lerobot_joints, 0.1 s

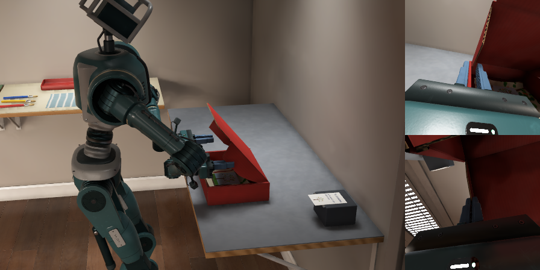R joints 60 38 -123 117 -47 -98 -62, 437 -144 158, 100 4 1, -4 100 0, 2. L joints 28 45 -94 115 -66 -85 107, 406 162 133, 100 1 2, 1 -100 -4, 18. Torso joints 455. Base. Camera 122 -1897 996, 11 92 -38, 99 -12 -1
{"right_j1.pos": 59.9, "right_j2.pos": 38.0, "right_j3.pos": -123.5, "right_j4.pos": 117.3, "right_j5.pos": -47.5, "right_j6.pos": -97.8, "right_j7.pos": -61.9, "right_grip.pos": 2, "left_j1.pos": 28.0, "left_j2.pos": 45.2, "left_j3.pos": -93.9, "left_j4.pos": 115.3, "left_j5.pos": -66.2, "left_j6.pos": -85.0, "left_j7.pos": 107.3, "left_grip.pos": 16, "t1.pos": 454.8, "forward.pos": 0.0, "left.pos": 0.0, "turn_left.pos": 0.0}

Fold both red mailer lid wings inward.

{"right_j1.pos": 59.5, "right_j2.pos": 37.8, "right_j3.pos": -123.5, "right_j4.pos": 116.8, "right_j5.pos": -48.0, "right_j6.pos": -98.0, "right_j7.pos": -61.3, "right_grip.pos": 0, "left_j1.pos": 28.6, "left_j2.pos": 53.3, "left_j3.pos": -95.2, "left_j4.pos": 116.9, "left_j5.pos": -67.5, "left_j6.pos": -83.0, "left_j7.pos": 113.6, "left_grip.pos": 52, "t1.pos": 456.5, "forward.pos": 0.1, "left.pos": 0.2, "turn_left.pos": 0.0}
